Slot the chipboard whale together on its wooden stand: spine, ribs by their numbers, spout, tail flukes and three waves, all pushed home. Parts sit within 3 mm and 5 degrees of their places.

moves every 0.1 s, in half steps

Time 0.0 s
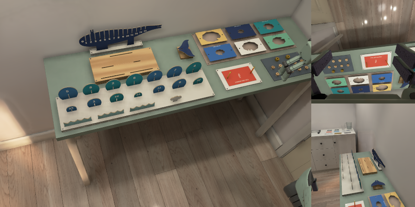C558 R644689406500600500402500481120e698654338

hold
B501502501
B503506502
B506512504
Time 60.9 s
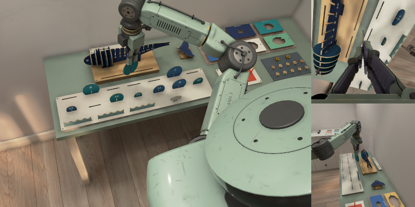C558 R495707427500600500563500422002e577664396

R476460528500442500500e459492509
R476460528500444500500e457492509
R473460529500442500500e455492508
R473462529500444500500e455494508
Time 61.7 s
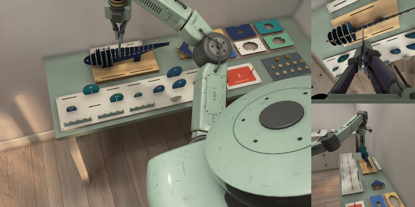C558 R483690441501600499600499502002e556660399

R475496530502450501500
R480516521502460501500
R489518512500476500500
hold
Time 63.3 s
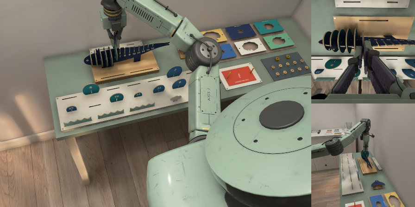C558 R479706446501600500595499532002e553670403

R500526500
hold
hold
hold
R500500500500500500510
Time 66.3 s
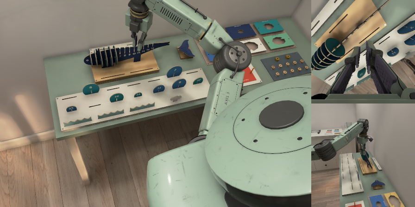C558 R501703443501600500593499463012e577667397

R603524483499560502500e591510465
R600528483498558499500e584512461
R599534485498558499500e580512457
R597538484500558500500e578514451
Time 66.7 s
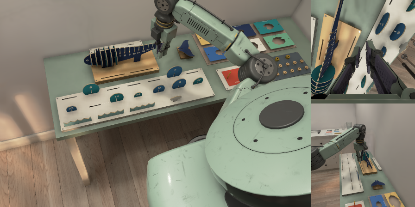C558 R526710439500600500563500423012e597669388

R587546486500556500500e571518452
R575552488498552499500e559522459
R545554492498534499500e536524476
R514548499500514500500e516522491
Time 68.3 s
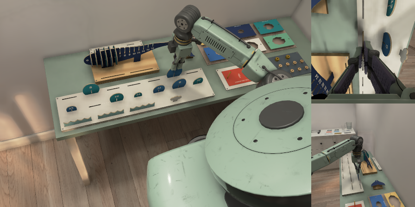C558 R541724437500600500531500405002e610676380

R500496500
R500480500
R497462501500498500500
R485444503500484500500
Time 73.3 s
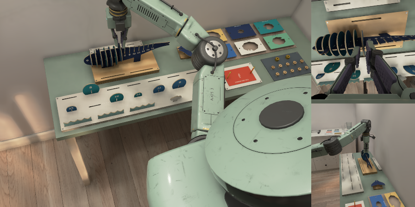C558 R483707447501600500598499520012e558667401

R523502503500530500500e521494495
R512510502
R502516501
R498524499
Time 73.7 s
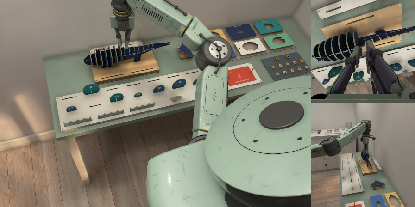C558 R487708448501600500600499504012e560667401

R500524500
R500522500
R499516502
hold
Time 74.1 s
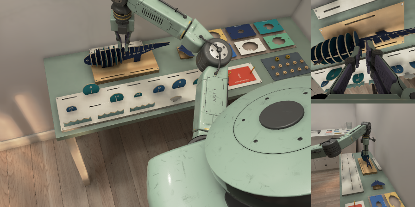C558 R487711448501600500600499504012e561669402

hold
R500494500
R497480496500504500500
R485462481500522500500
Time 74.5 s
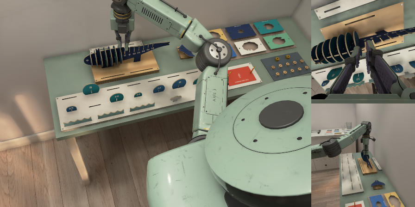C558 R486709448501600500600499503012e561668401

R473456462500540500500e486466492
R459474446500550500500e486470492
R451496435500558500500e484482496
R448512431500558500500e485492499
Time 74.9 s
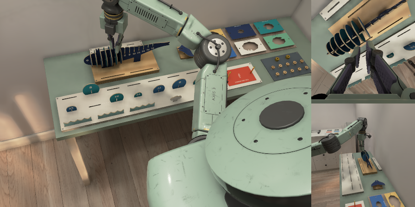C558 R480703439501600500596499473012e558663400

R448520431500558500500e482492499
R449526434499558502500e482494499
R451530435499558502500e478494499
R453534436500558500500
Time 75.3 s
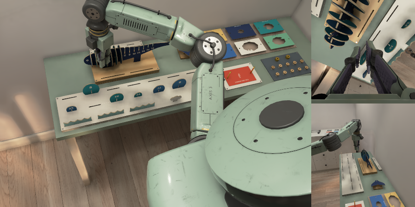C558 R468709423501600500573500431012e554661400

R454538439500560500500
R458546443499558502500e474502502
R467552452499552502500e478504502
R479552471499534502500e486512504
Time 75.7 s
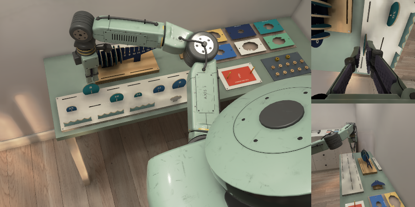C558 R459719410500600500538500408012e548661400

R491546491499516502500e497518505
R500528500
hold
R500500500500500500500
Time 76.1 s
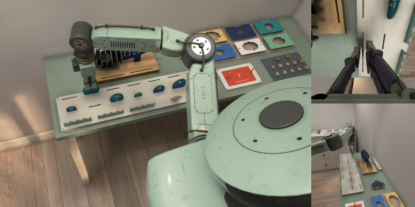C558 R458725409500600500532500405012e548664401

hold
R500500500500500500488
hold
hold
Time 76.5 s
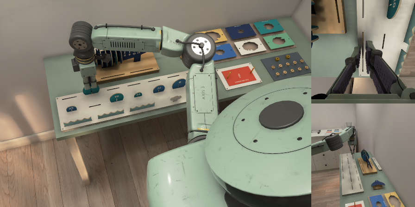C558 R458725409500600500531500405008e548664401

hold
R500496500
R500480500
R500460500500498500500
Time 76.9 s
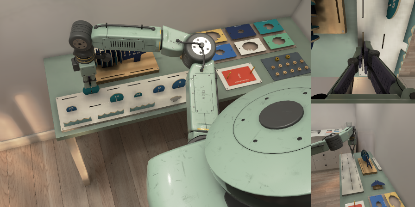C558 R458724409500600500531500405003e548663401

R503440504500484500500
R508430511501468498500e500474491
R515428522500454500500e505476491
R525430534498446499500e510484494
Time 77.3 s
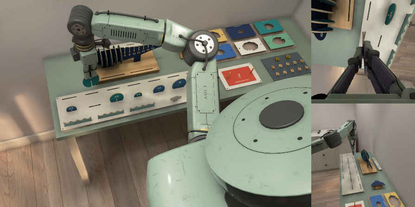C558 R459711411500600500546500411002e548658399

R534440543498444499500e515492497
R538446548500442500500
R541452554501442498500
R544458558501442498500
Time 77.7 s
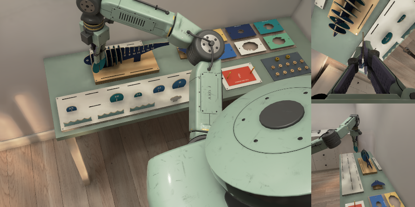C558 R467697422500600499582499443002e552658399

R546464559501442498500e513498498
R544468558500442500500e513496498
R546470561500442500500e510498499
R546478561500444500500e509502500
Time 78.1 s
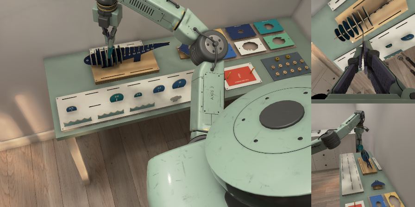C558 R477690434500600499598499482002e554658399

R551488566501442498500e509506500
R548500562503444499500e506510506
R535522549501450498500e512518504
R523538533500460500500
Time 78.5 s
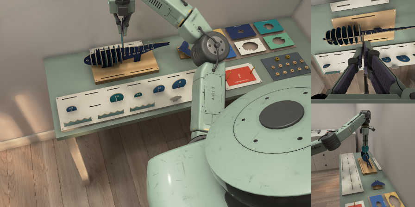C558 R486689446501600499598499518002e556660399

R512530516500478500500
hold
hold
R500500500
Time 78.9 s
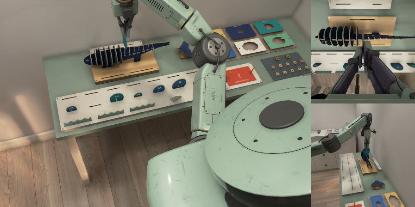C558 R488694449501600500595499531002e557662400

R499504502500500500500
R499510502
R500518500
R500528500
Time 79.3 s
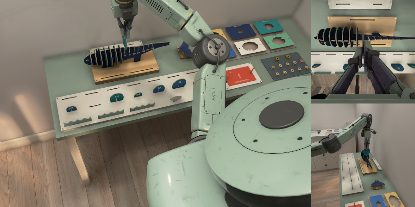C558 R488696449501600500595499531002e558663400

R500534500
R500538500
R500542500
R500538500e511510501
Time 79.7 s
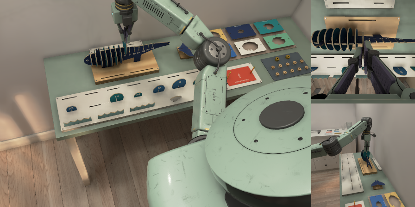C558 R488703449501600500595499531002e560668401

R499532502e509510500
R500532500e507516504
R500536500e510520503
R500528500
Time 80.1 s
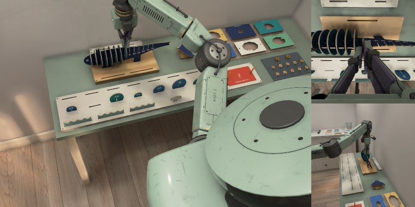C558 R488709449501600500595499531002e561670402

hold
hold
hold
R500502500500500500510
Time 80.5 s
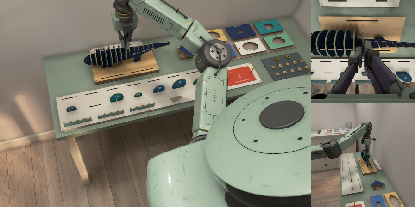C558 R488711449501600500595499531002e561671402

R500502500500500500506
hold
hold
R498490499500508500500
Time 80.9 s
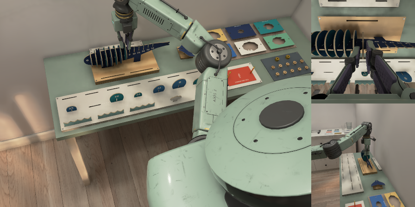C558 R488711449501600500595499531012e562671402

R500472500500524500500
R506470501500534500500
R520486501500538500500
R521504502500530500500e518494496
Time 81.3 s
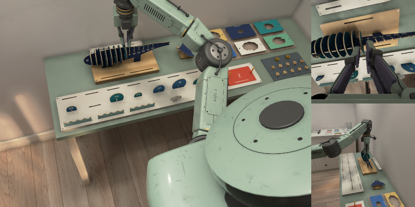C558 R489706449501600500599499514012e562669401

R511512501
R502516501
R500524500
R500528500
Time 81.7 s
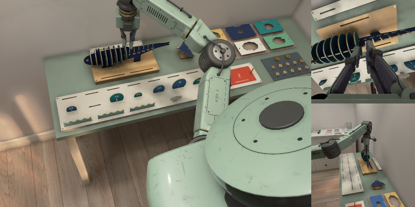C558 R491709449501600500600499504012e564670401

R500522500
R499516502
hold
hold
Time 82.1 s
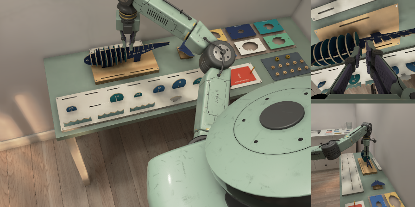C558 R491712450501600500600499504012e564671402

R500494500
R505480498501504498500
R525464486501520498500
R553458474500538500500e551472482
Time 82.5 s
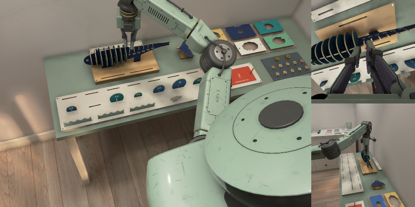C558 R493708448501600500600499497012e566669401

R576474464500550500500e580478473
R589496457500558500500e595490467
R598512453500560500500e607500458
R596520452499558502500e600504454
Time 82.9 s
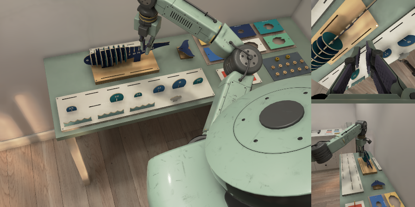C558 R511705440501600501591499458012e586666394

R596526452497560501500e596506447
R594532453497560501500e589508444
R593536455498562499500e588512438
R590540455500560500500e581514434
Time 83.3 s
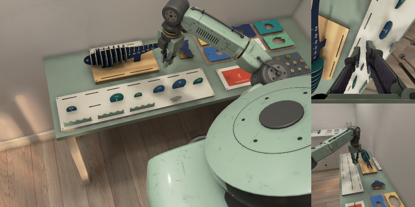C558 R532712430500600500564500423012e606668381

R581548460500556500500e571516436
R568554466498550499500e557518444
R540554481497532501500e533520468
R514548494498514499500
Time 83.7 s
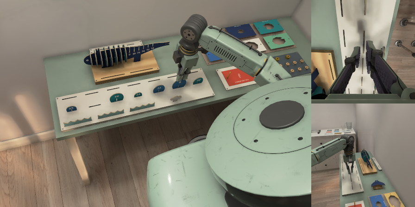C558 R546723423500600500533500406012e618672370

R502528501
R498510499500500500500
hold
hold
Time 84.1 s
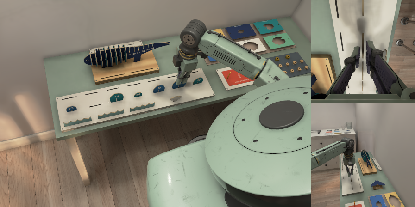C558 R546727423500600500532500405012e619674370

R500498500500500500488
hold
hold
hold
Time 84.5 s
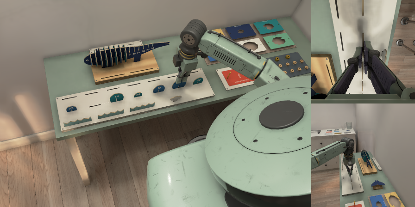C558 R546726423500600500532500405003e619674370

hold
hold
hold
hold
